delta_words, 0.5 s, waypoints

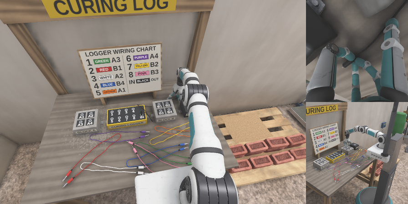R 205 884 795, 0 100 0, -11 0 99, 6, tips 0 -22 132, 100 -33 140, 5 -2 134, -6 0 135, -93 -30 143. Base. Camera 896, 0 77 64, 100 0 0

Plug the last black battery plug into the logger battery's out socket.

R right 26 down 10 away 6 ccw 2 close 6t500504498i503499498m494502496r505499494l499500499 B500500500
